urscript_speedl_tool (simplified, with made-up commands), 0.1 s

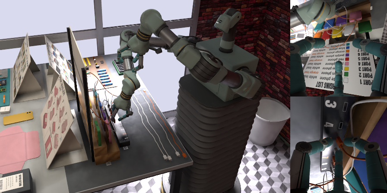R -130 1051 1242, -35 94 -2, -94 -35 0, 26, tips 0 -22 146, 19 11 146, -17 10 145. L -49 657 1143, -35 93 13, 45 29 -84, 62, tips 0 39 141, 34 -19 141, -34 -19 141. Base. Camera 1116, 2 59 81, 100 -3 0

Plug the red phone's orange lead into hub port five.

right: speedl(in_tool([0.001, -0.025, -0.046, 0.00, 0.00, 0.00]), a=5)
right: rq_move(192)
right: set_thumb([0.000, 0.000, 0.000])
right: set_index([-0.018, -0.010, 0.003])
right: set_middle([0.000, 0.000, 0.000])
left: speedl(in_tool([0.003, 0.000, -0.002, 0.00, 0.00, 0.00]), a=5)
left: rq_move(144)
left: set_thumb([0.000, 0.000, 0.000])
left: set_index([0.000, 0.000, 0.000])
left: set_middle([0.000, 0.000, 0.000])
set_base([0.000, 0.000, 0.00])
